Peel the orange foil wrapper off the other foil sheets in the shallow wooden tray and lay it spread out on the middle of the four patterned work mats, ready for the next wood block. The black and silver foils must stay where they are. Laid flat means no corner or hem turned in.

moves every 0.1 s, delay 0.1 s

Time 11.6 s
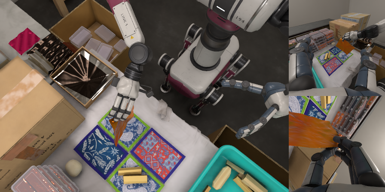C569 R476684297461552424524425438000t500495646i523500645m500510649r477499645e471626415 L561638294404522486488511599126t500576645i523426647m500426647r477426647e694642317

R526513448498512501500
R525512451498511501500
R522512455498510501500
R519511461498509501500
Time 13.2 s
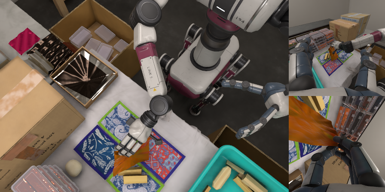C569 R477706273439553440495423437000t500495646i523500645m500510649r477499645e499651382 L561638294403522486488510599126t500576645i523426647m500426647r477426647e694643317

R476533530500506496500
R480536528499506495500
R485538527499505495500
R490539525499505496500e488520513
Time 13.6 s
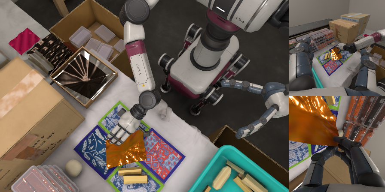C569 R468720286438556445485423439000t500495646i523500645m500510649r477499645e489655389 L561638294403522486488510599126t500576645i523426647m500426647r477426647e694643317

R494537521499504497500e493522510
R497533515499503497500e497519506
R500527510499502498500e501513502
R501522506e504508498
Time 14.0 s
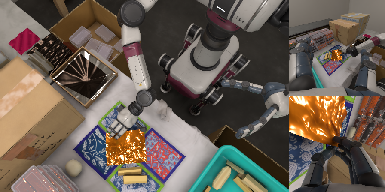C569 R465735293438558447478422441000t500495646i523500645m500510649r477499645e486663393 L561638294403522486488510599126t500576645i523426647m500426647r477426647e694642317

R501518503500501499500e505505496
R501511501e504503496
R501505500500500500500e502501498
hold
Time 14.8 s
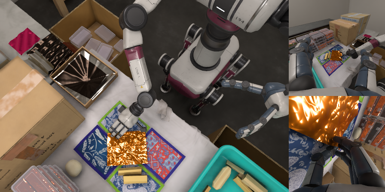C569 R466741295438558448477422441000t500495646i523500645m500510649r477499645e487666392 L561638294403522486488510599126t500576645i523426647m500426647r477426647e694643317

R498495495500500499500t500495499i500510501m500500497r500511501
R498496496501500498500t500497499i500507501m500496497r500507501
R497496500504500496500t500488499i500514501m500505497r500514501
R498495504505500494500t500493500i500505501m500501499r500504501
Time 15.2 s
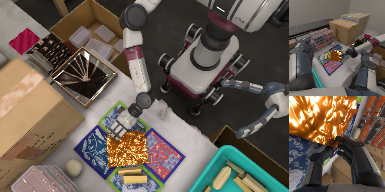C569 R465739293439560448476424440000t500492645i523506646m500509647r477506646e488665391 L561638294403522486488510599126t500576645i523426647m500426647r477426647e694643317

R498493511505500494500t500486500i500511500m500510499r500511500
R498489519503500496500t500495500i500504500m500504500r500504500
R499479525501500499500t500489500i500511500m500511500r500512500
R499470528498500502500t500497500i500505500m500504500r500505500
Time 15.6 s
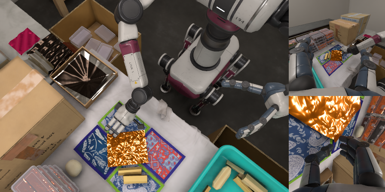C569 R464736299443566452471429436016t500482645i523515646m500516646r477515646e483660394 L561638294403522486488510599126t500576645i523426647m500426647r477426647e694643317

R500462527497500504500t500489500i500512500m500511500r500512500e477473524
R501458525496501505500t500496500i500504500m500504500r500504500e481474524
R501462519496501504500t500489500i500511500m500511500r500511500
R500470513497500504500t500483500i500516500m500516500r500516500
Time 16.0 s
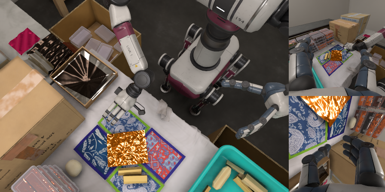C569 R464720310440561448475424440032t500474645i523524646m500524646r477524647e474649404 L561638294403522486488510599126t500576645i523426647m500426647r477426647e694643317

R500484507t500477500i500523500m500523500r500522500
Rr500518500
R500499500
hold
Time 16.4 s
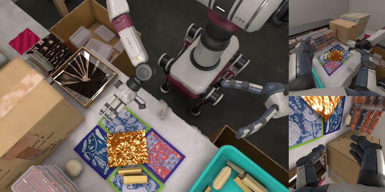C569 R464714312438558447477422441073t500455645i523545647m500545647r477545647e471644408 L561638294403522486488510599126t500576645i523426647m500426647r477426647e694642317

hold
hold
hold
hold
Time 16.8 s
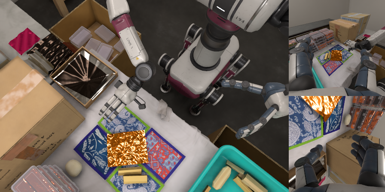C569 R464714312438558447477422441078t500451645i523547646m500547646r477547647e471644408 L561638294403522486488510599126t500576645i523426647m500426647r477426647e694642317

hold
hold
hold
hold
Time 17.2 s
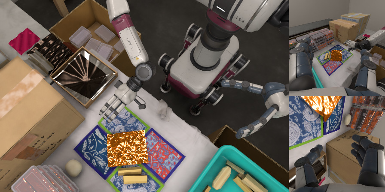C569 R464714312438558447477422441079t500451645i523547646m500547646r477547647e471644408 L561638294403522486488510599126t500576645i523426647m500426647r477426647e694642317

done
